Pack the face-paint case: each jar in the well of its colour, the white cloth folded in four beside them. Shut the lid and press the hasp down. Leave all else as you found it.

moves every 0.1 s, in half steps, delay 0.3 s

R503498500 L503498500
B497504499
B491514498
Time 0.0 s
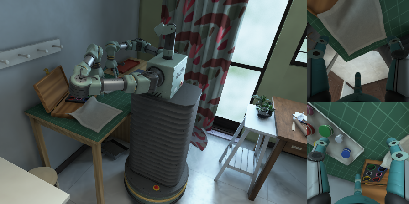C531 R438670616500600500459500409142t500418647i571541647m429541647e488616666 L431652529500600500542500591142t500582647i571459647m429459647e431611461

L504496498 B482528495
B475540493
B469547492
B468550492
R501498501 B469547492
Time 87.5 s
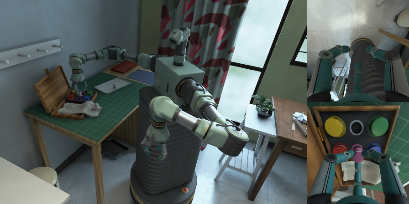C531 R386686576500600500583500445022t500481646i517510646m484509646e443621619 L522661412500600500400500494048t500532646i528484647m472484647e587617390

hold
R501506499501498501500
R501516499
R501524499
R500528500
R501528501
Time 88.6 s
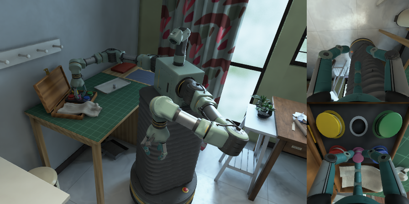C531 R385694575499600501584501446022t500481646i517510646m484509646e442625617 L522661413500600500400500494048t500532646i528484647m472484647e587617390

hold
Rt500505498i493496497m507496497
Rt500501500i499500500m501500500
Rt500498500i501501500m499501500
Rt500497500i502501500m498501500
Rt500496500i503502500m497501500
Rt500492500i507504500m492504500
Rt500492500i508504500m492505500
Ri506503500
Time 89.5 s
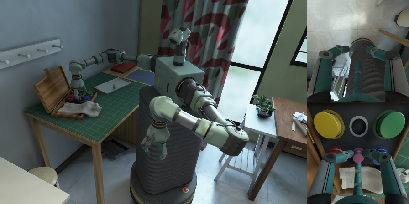C531 R385695575499600500584501446027t500479646i519511647m482511647e442626617 L522661413500600500400500494048t500532646i528484647m472484647e587617390

Rt500497500
hold
Rt500499500m499500500
hold
R503484503
R506460505
R521438522500496500500
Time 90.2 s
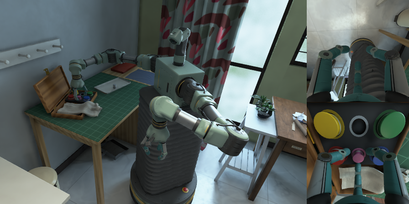C531 R385695575499600500584501446045t500470646i527515647m474515647e442626617 L522661413500600500400500494048t500532646i528484647m472484647e587617390

R544430546500492500500
R568440574500488500500
R587462597499484499500
R596480608499482499500
R602492613500482497500
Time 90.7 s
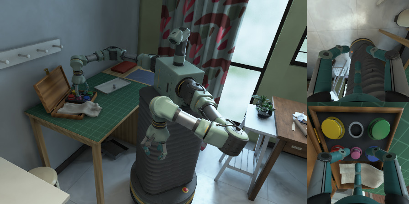C531 R388687579499600501585501448046t500469646i527515647m473515647e443623621 L522661412500600500400500494048t500532646i528484647m472484647e587617390

R604496612501482499500
R605498613501482499500
R605498613500482500500
R605498613500482500500
R604496612500482500500
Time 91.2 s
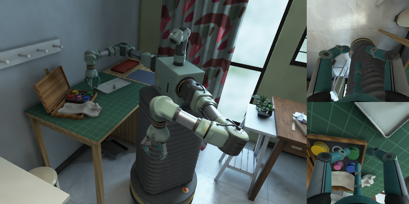C531 R405684597499600500590501457046t500469646i527515647m473515647e459621642 L522661413500600500400500494048t500532646i528484647m472484647e587617390

R604498612500482500500
R602500610500482497500e630508560
R601504609500482497500e627508551
R586516593501484499500e609512538
R562534565500488500500
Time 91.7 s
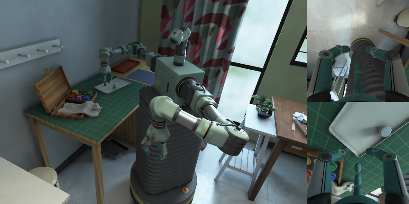C531 R426684621499600500595501469046t500469646i527515647m473515647e483622659 L522661413500600500400500494048t500532646i528484647m472484647e587617390

R536538538
R518530516
hold
hold
hold
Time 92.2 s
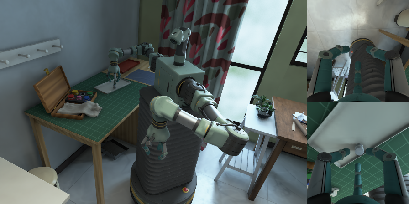C531 R439688635499600500597501477046t500469646i527515647m473515647e502624667 L522661413500600500400500494048t500532646i528484647m472484647e587617390

hold
R503512503t500504500i496498500m504498500
R503526503t500505500
R503532503i495497500m504497500
R501528501t500505500i495497500m505497500
Rt500505500i495497500
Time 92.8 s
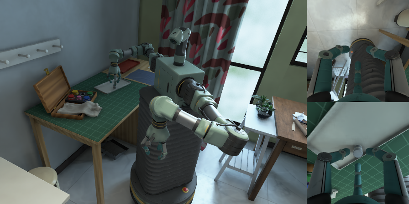C531 R440690636500600500597500478045t500470646i527515647m474515647e503624667 L522661413500600500400500494048t500532646i528484647m472484647e587617390

R501506501500500500500i495497500m505498500
Rt500505500i495497500m505497500
R503494500t500505500i495497500m505497500
R500472497t500502500i495497500m502499500
R494446495500498500500t500503498i495497497m505497497
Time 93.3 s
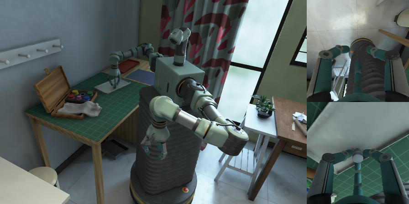C531 R440695636500600500597500478029t500478646i519511647m480511647e503624667 L522661413500600500400500494048t500532646i528484647m472484647e587617390

R472420477500490500500t500509496i488493493m513492493
R449412455500480500500t500514493i482490489m519489489
R419430431500470500500t500511495i486492492m515492492
R399456415501464499500t500511495
R386478406500460500500
